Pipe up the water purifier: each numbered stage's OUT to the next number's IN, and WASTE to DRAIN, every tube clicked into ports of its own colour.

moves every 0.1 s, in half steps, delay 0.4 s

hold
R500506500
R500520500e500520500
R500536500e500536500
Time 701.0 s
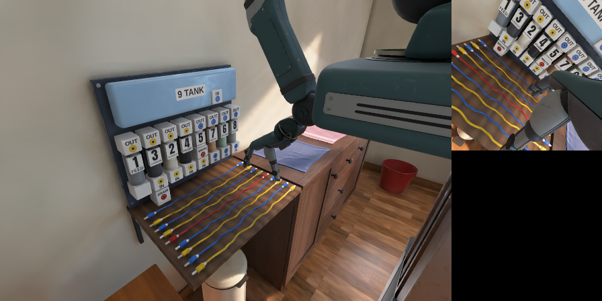C527 R525584388500600500429500570096t515488623i521606624m504606625e518454400

R500544500e500544500
R500542500e500542500
R500532500e501532498
R500516500e503514500
hold
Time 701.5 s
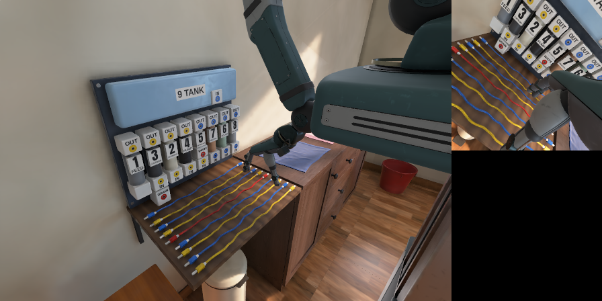C527 R525591388500600500429500570096t515488623i521606624m504606625e518461400

hold
hold
hold
hold
Ri499500500m500495500
Ri497500500m500471496
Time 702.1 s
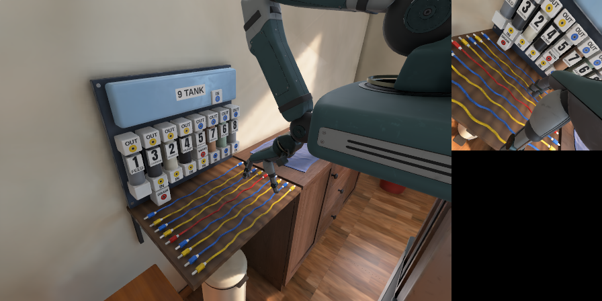C527 R525595388500600500429500570096t515488623i521606624m504606625e518465400

Ri495500500m501447477
Ri495500500m502447460
Rm502468455
Rm501489471
Rm500499489
Rm500499496
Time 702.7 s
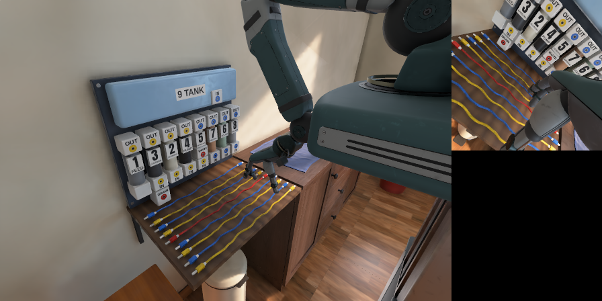C527 R525595388500600500429500570081t515488623i517605624m505564613e518465400

hold
hold
hold
hold
hold
R476510498498498503500t500510502i500490502
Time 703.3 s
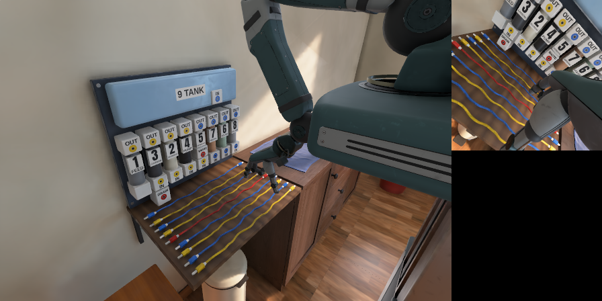C527 R525595388500600500429500570072t515488623i515605624m506543574e518465400

R448520497495496506500t500512502
R420530498494494508500t500513501i500491501
R400536497491496511500t500503500i500495500
R391540495489498514500t500502500i500496500
R390540494489502514500t500499500i500499500
R391538495487504513500t500505500i500496500m500500499
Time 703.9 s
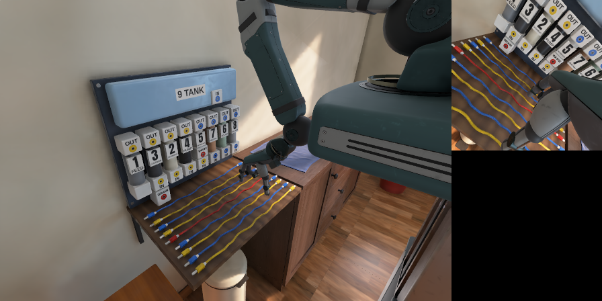C527 R515599388496600497427499568055t515499625i515595626m506543574e514466395

R390536497487504513500t500499500i500499500m500501500
R390538497487506513500t500503500i500495500m500500499
R390536497486508514500t500501500i500501500m500500501
R392536498487508513500i500497500m501500500
R393536499490506510500t500506500i500493500m500500498
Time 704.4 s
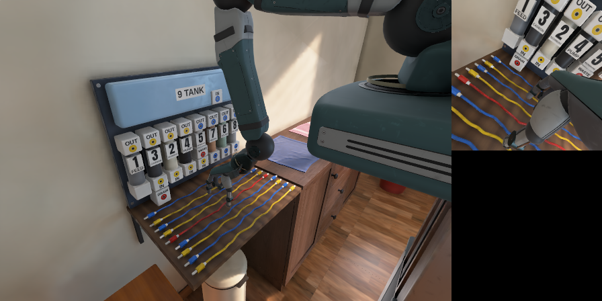C527 R486610386485598486428499570050t515502625i515590626m506543574e504472384

R405532501491504508500t500499500i500499500m500500501
R420526500492504507500t500499500i500504500m500500501
R442518502
R462512503498500503500
R482506501
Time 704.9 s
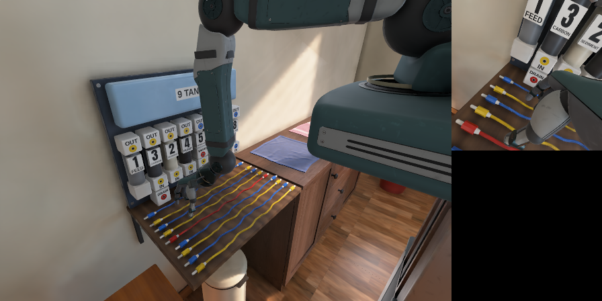C527 R457619386474594477433500574044t515506625i515585626m506543573e499483376

hold
hold
hold
hold
R502500488500498497500
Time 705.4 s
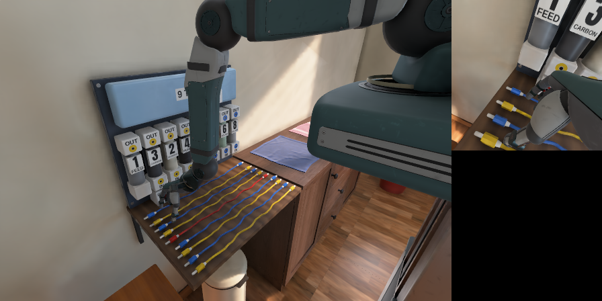C527 R447622386472593475433500575049t515503625i515591626m507543574e498488374

R504502475499494494500
R505504465499492492500
R506508461499490489500
R504514463497490485500
R503520467495492481500
R500522477494494482500
R498520486496496486500
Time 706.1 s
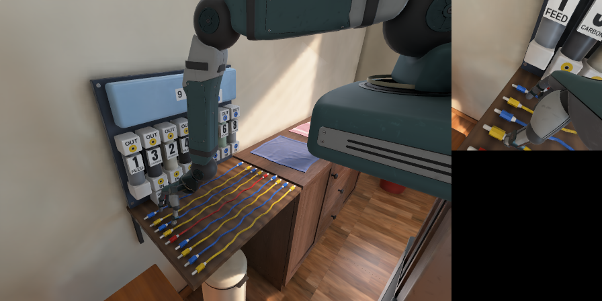C527 R448623380477594473430504571049t515503625i515591626m507543574e496487371

R507512488
R517504485500498497500
R522500482
R522498479500496500500
R522500479
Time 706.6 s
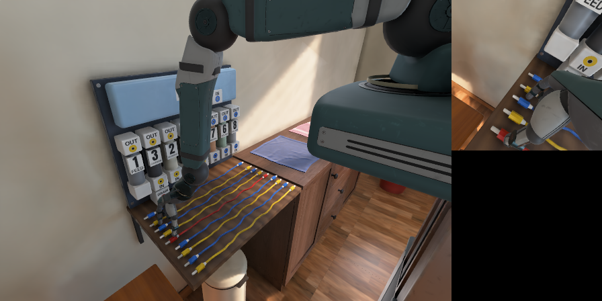C527 R449628374493595469427516567049t515503625i515591626m507543574e495489368

R518500481500498500500
R512500489
hold
hold
hold
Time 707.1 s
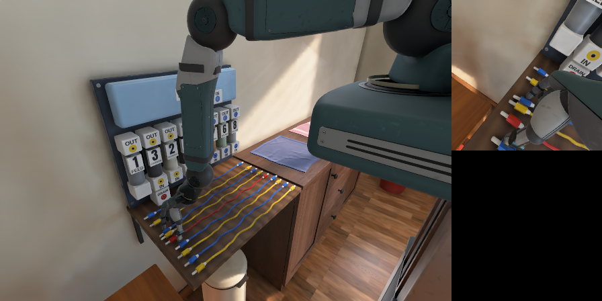C527 R455628369494595468426517565049t515503625i515591626m507543574e495488365

R499484504t500503497i499493491
R496468512500502503500t500507491i500489484
R490472525502504507500t500511483i501489483
R485486534503506510500t500509485i501491490
R485498534503506510500t501510490i502490497
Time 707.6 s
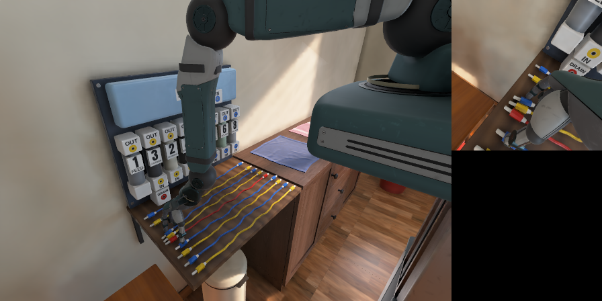C527 R456628368494595468426517565049t515503625i515591625m507543574e495486365

R487506533503506510500t501510496i501489500
R486508530503506510500t501509499i501495500
R486510530503506510500t501509499i501495499
R488512531504504508500t500503498i501493497m500500499
R489514530504504508500t500498500i500498500m499500500
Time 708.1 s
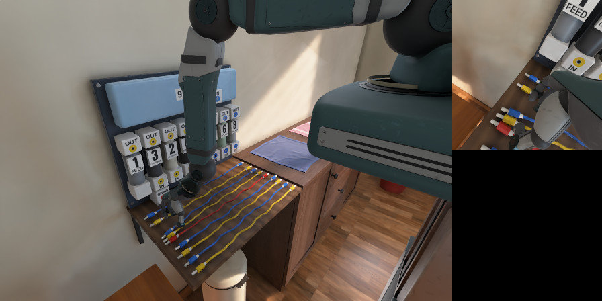C527 R453624375486595471428511568024t516518607i517572608m507543574e496485370

R490512525502504507500t500500501i500500501
R493510522502504507500t501502501
R493508518t500508497i501492497m500500499
R497508513502502504500t502518492i503483491m501500497
Rt500500501i500502500m501500500
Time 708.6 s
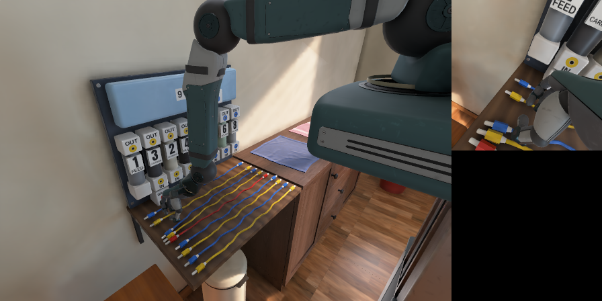C527 R449627383478594474431503572013t517526606i518564607m506543574e497491373

Rt500495502m500500502
R500500500t499491504i498511505
hold
R497500500
R485502496500498500500
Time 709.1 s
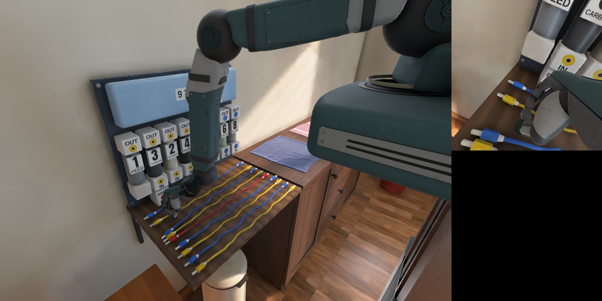C527 R447628386474593476432500573000t518536604i519558605m507543573e498494374

R470506489
R466512485499496502500
R467518487
R476522491499498502500
R488522496
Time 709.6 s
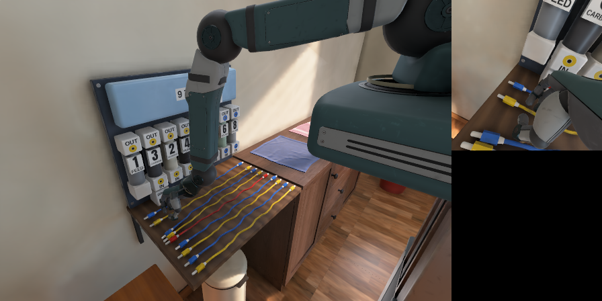C527 R445629386474593475431500573010t517529607i518565608m506543575e497495373

R498518496
R504514495
hold
hold
hold
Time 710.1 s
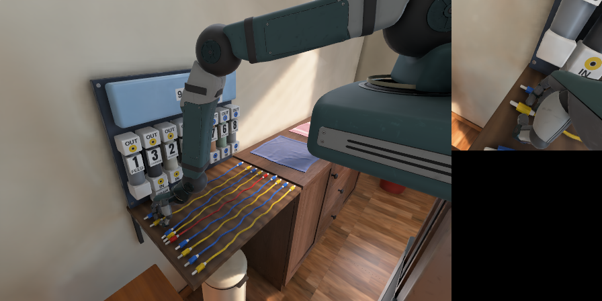C527 R439634383474593474430500571010t517529607i518565608m506543575e497502371

Rt500505500i500495500
hold
Ri500495500
Ri500495500
Rt500497499i500499499
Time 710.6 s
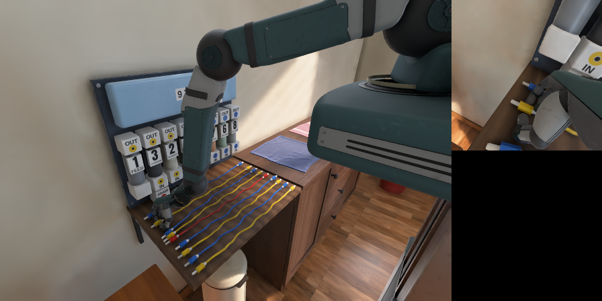C527 R439635382473593474430500571009t517530607i518564608m506543575e497502371

Rt501500498i501498498m500500498
Rt501503497i501496497m500500497
Rm500500497
Rt500504499i500495499m500500497
Rt500504499m500500497
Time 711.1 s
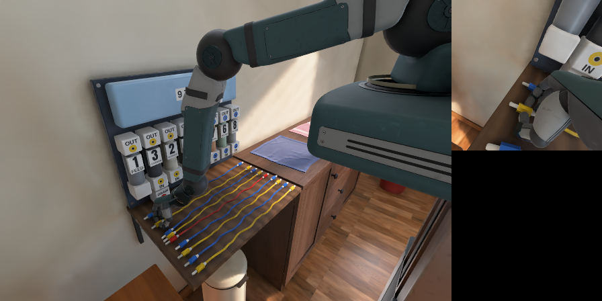C527 R439635382473593474430500571005t517532606i518560608m506543575e497502371

R500500500498502503500i501495498m500500497
R500500500495508509500t500505498i501494498m500500497
R500500500489516517500m500500497
R503502500483524525500
R503502500479528532500i501494497m500500497
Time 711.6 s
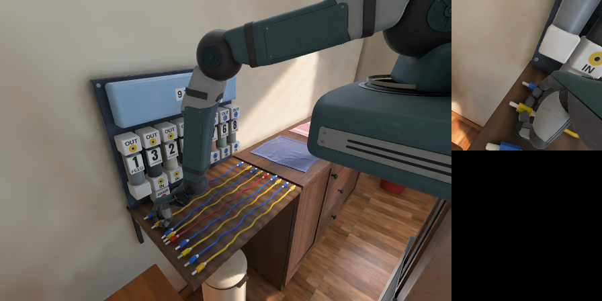C527 R439635382473593474430500572003t518533606i518558607m506543569e497503371

R503502500477528535500
R500502500477526533500
R500502500479522529500m500501498
R503502500485514522500
hold
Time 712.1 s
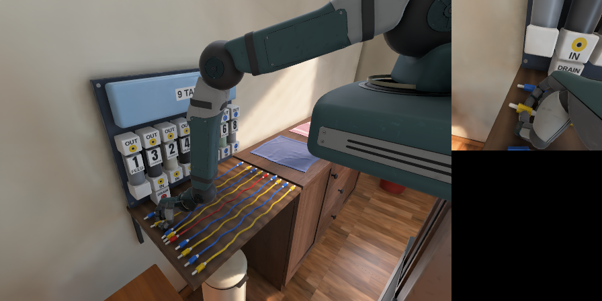C527 R438635382446579469447497585002t518533606i518558608m506543565e499509370

R500500500498502503500
hold
hold
hold
hold
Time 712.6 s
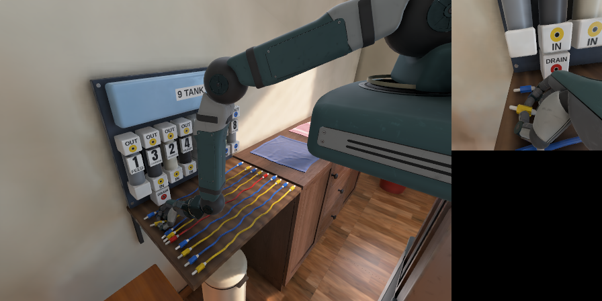C527 R438634382432566468457500590003t518533606i518558608m506544563e500515370

hold
Rt501513494i502488493m500500501
Rt503522486i505480485m500500502
R503488500t504529480i506474479m500500501
R507474498498500499500t504528479
R511456499494504498500t504529479i507473478m500501499
R519444502488508496500t503526481i506475480m500501498
R526430513478516493500t502522485i505478484m500501497
R531424525469524491500t502521486i505479485m500500498
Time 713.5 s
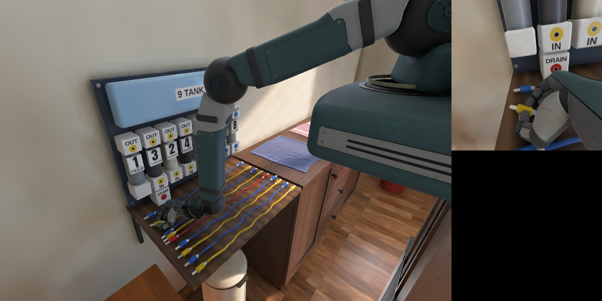C527 R439633382432566467457500590002t518534607i518558608m506544564e499512370

R534424535466530488500t503524483i506476482
R536428541466534488500t503526480i506474479m500500501
R538430548467536489500t504528478i507473477
R537432553469536491500
R538432556472538490500
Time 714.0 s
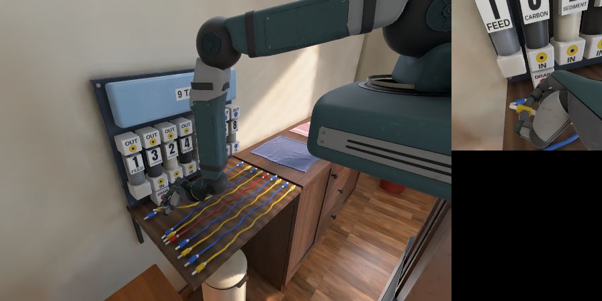C527 R445616385431564466471519594002t518535607i518558608m506545561e498489375

R539432557472538490500
R538434558473538489500
R538434558473536486500
R538432561474536484500
R537434560476536486500
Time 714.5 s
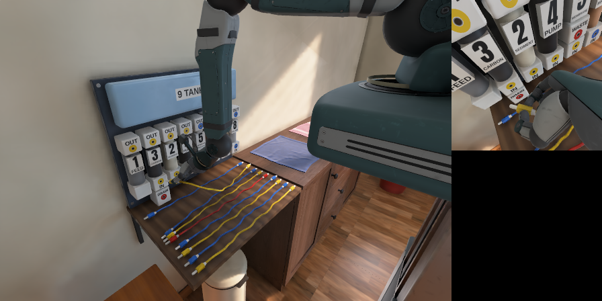C527 R455597398426560471504547588002t518535607i518558609m506545562e505464382

R529440556479534488500
R526448551480530489500
R520458542485524490500
R517468534488518493500
R513478523492512494500t503525481i507474479
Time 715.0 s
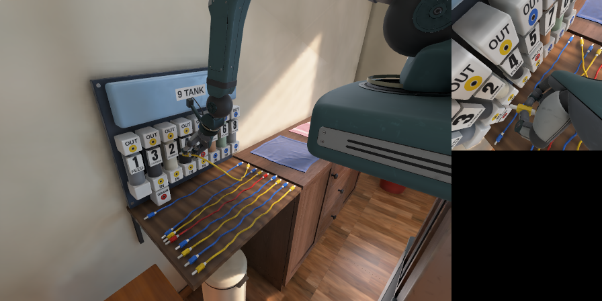C527 R464582412425563481535562570002t518535607i518559609m506546562e516448385

R509484517495508496500t502522485i505477483m500500498
R504492511497504498500t501518488i504480486
R502496504498502499500t501514491i504484489
Rt501513492i503484490
R500500500m500500501
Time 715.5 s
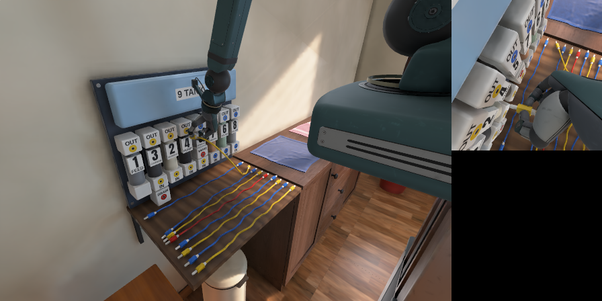C527 R469571423427567488553567552002t518535607i518558609m506545562e524438386

hold
R496500505502506504500
R491500508501512508500
R488500511501514511500
R490500513501514511500
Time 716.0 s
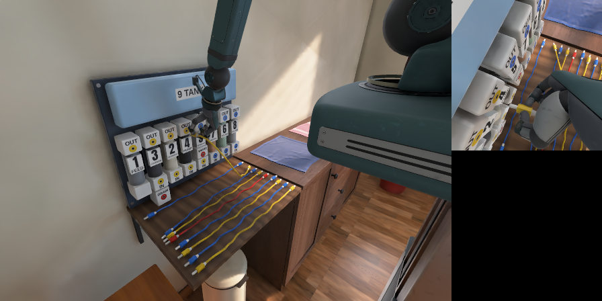C527 R469570424427567489554567551003t518534607i518558608m506545561e524438386

R491500511501510508500
R493500509
R494500508
R494500508
R494500508
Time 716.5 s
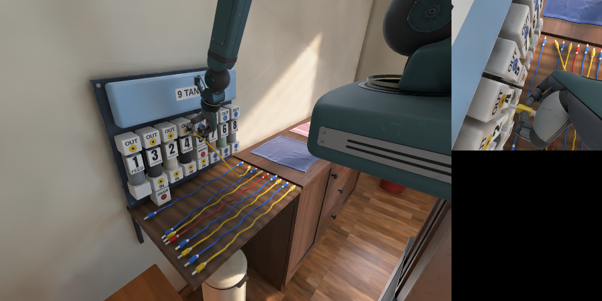C527 R467570426421561497554571546003t518534607i518558608m506546562e523439387

R495500506
R496500505
R496500505
hold
hold
